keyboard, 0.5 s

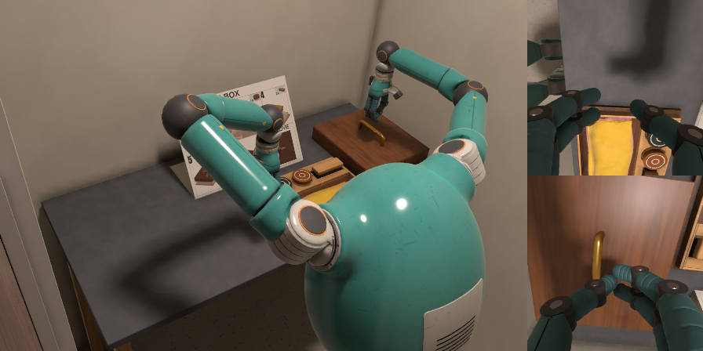R 424 973 1532, 1 100 0, -75 0 -67, 0, tips 0 -6 146, 12 6 146, -12 5 147. L 48 962 1116, 0 100 1, -54 -1 84, 30, tips 0 24 146, 12 -23 147, -12 -23 147. Base. Camera 1145, 3 63 77, 100 -5 0

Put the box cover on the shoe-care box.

R> d4 f19 w23 e5 z31 thumb 0 -19 0 index 0 18 1 middle 0 20 0
